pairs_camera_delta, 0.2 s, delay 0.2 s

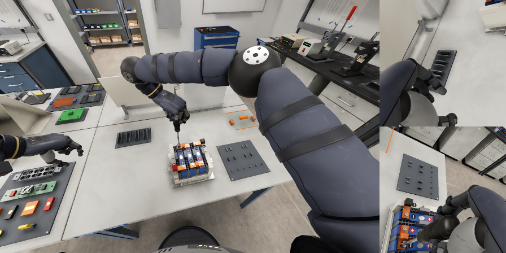R -51 -29 528, 0 66 75, 99 13 -12, 24, tips 15 25 124, 25 63 126, 7 65 125, -10 43 56, -22 42 51. L -418 114 481, 0 67 74, -53 63 -57, 19, tips 15 -23 125, 16 -70 125, 6 -43 74, -10 -40 66, -21 -39 59. Base. Camera 676, 0 -67 -74

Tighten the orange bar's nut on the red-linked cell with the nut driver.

R: position x=+0 y=+1 z=+1 rotation rx=-0.5 ry=+5.0 rz=+6.2 grip=-15 thumb thumb_x=+4 thumb_y=+19 thumb_z=-5 index index_x=-3 index_y=-10 index_z=-4 middle middle_x=+0 middle_y=-8 middle_z=-3 ring ring_x=+0 ring_y=+0 ring_z=+0 little little_x=+1 little_y=-1 little_z=+1 | L: position x=+0 y=+0 z=+1 grip=-1 thumb thumb_x=+0 thumb_y=+0 thumb_z=+0 index index_x=+0 index_y=+0 index_z=+0 middle middle_x=+0 middle_y=-1 middle_z=+0 ring ring_x=+0 ring_y=+0 ring_z=+0 little little_x=+0 little_y=+0 little_z=+0 | base forward=+0 left=+0 turn_left=+0.0
